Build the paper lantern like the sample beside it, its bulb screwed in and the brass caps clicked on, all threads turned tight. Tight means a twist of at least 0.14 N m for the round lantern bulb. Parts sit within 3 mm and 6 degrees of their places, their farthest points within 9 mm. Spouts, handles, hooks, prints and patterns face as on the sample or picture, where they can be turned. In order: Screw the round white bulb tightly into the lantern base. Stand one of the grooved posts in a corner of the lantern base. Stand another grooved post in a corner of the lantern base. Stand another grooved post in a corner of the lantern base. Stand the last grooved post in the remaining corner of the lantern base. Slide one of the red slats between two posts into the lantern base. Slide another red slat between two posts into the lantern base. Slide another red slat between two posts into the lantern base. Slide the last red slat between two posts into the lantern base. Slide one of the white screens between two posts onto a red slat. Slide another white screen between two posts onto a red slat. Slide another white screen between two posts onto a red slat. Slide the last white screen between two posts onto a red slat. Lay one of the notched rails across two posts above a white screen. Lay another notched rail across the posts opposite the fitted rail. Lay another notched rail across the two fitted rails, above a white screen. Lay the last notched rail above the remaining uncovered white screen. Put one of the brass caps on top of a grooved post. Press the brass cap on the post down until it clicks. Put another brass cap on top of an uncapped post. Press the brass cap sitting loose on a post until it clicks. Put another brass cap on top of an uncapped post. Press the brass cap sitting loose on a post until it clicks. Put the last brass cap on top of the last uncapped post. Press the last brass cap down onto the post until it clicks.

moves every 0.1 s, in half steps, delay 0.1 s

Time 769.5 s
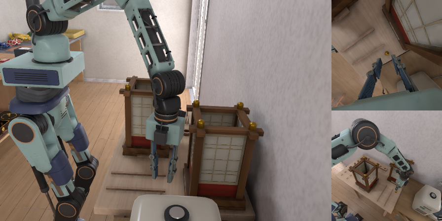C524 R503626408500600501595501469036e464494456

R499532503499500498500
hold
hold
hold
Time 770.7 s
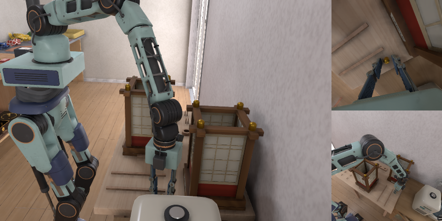C524 R503643408500600500595500469036e467507453

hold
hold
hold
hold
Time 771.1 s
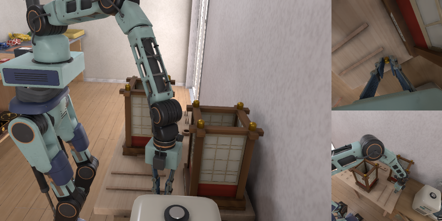C524 R503643408500600500595500469019e467507453

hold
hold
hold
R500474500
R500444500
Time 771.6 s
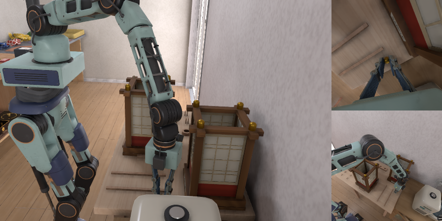C524 R503643408500600500595500469019e466505453

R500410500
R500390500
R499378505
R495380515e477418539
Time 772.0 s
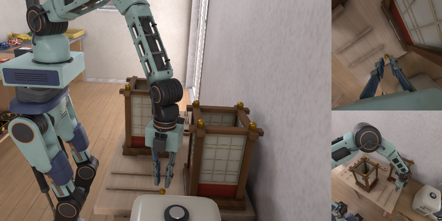C524 R503622408501600500595499469016e462488458

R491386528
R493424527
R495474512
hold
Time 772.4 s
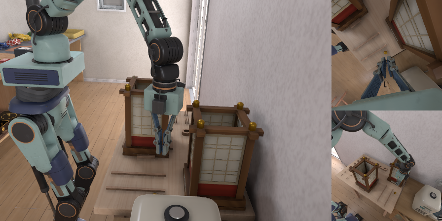C524 R501601413501600500595499469006e457476465

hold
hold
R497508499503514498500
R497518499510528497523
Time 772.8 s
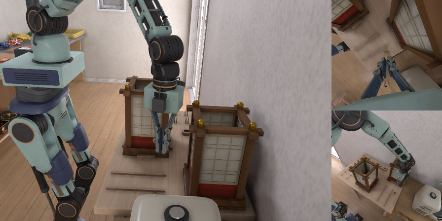C524 R501602413501600500595499468006e457476464

R495530499515544494500
R492538498519558489500
R492542498519562484500
R491540496516562484500
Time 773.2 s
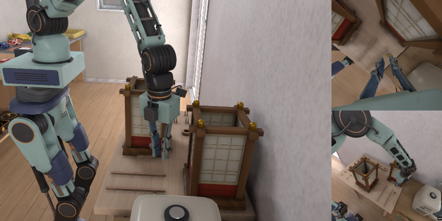C524 R500609413509599511577500436029e455480456

R492540498515564482500
R494542497513564479500e466504458
R492542495510562478500
R492538495507560480500
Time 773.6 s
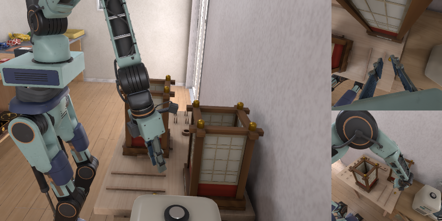C524 R498619412529595512538500407029e448482446

R494526497503544485500
R495514499501524490500
R499510498500516493500
R499510498500516493500
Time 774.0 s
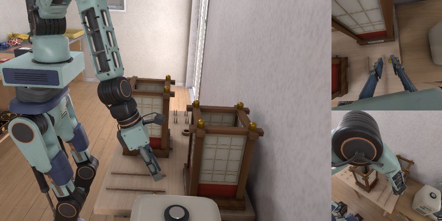C524 R497624411541591503509500400029e439483437

R499510498500516493500e463510468
R497516502501516495500e450520458
R496520505501516495500e401546426
R493516504501516495500e351580404
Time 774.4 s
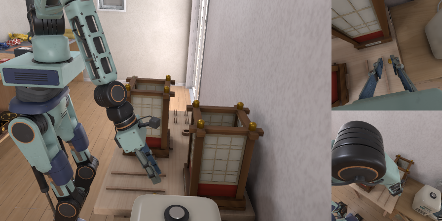C524 R497627411545589498497500400029e425489427

R495508496499522491500e328614409
R501504490497526488500e357624438
R505508488496528486500
R501514495497528488500
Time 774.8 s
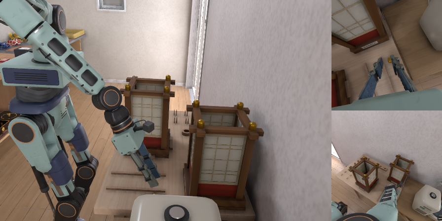C524 R496630411549586489479500402029e395512412

R498518497497526490500
R496524498497524490500
R499520498498518492500
R500508500
